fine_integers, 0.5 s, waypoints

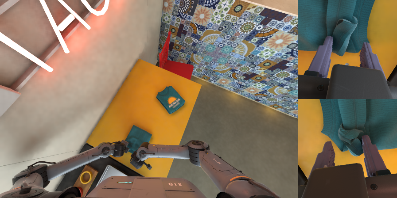R 72 64 835, 0 0 -100, 91 -42 0, 48. L 126 183 836, 0 0 -100, -91 42 0, 48. Base. Camera 212 2 1766, 31 1 -95, 3 -100 0
7177,6351,83538,26425,16961,9,4790,12577,18256,83634,16886,-26491,42,4774,0,0,0

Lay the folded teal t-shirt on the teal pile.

1957,8793,83795,26423,16962,8,4789,7447,20673,83893,16893,-26491,52,4773,-3,-6,-1
